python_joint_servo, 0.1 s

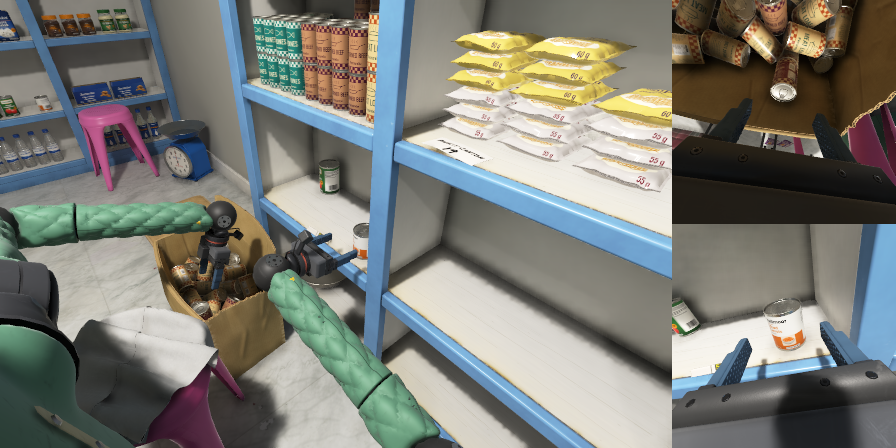R joints 49 -11 -83 89 -35 -92 -101, 689 397 504, 99 3 -13, 3 -100 0, 90. L joints -36 73 18 107 -104 98 13, 418 704 335, -38 -1 -92, 2 -100 0, 80. Torso joints 250. Camera 214 -181 1080, 52 65 -56, 78 -63 -1
right.servo_j([0.857, -0.184, -1.440, 1.549, -0.603, -1.601, -1.768])
right.gripper.move(0.090)
left.servo_j([-0.627, 1.282, 0.318, 1.868, -1.822, 1.714, 0.221])
left.gripper.move(0.080)
torso.move(0.250)

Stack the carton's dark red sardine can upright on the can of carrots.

right.servo_j([0.858, -0.184, -1.439, 1.543, -0.602, -1.595, -1.765])
left.servo_j([-0.629, 1.280, 0.314, 1.867, -1.825, 1.710, 0.220])
